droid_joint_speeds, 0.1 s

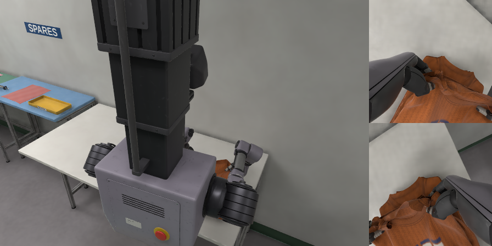R joints 41 -7 58 17 -88 69, 637 -92 906, -15 82 -55, 48 -43 -77, 5, tips 10 37 123, 21 56 126, 5 58 126, -11 53 122, -29 51 110. L joints 41 -8 58 16 -87 68, 638 86 906, -15 -82 -56, -49 -43 76, 5, tips 12 -39 123, 21 -59 126, 5 -58 126, -11 -55 122, -29 -52 109. Torso joints 507. Base. Camera -479 -264 1900, 79 31 -53, 38 -93 2

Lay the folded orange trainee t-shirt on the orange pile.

[0.15, -0.03, -0.30, -0.14, 0.03, 0.23, 1.00, 0.000, 0.000, 0.000, 0.000, 0.000, 0.000, 0.000, 0.000, 0.000, 0.000, 0.000, 0.000, 0.000, 0.000, 0.000, 0.14, -0.04, -0.30, -0.15, 0.04, 0.22, 1.00, 0.000, 0.000, 0.000, 0.000, 0.000, 0.000, 0.000, 0.000, 0.000, 0.000, 0.000, 0.000, 0.000, 0.000, 0.000, 0.000, 0.000, 0.000, 0.00]
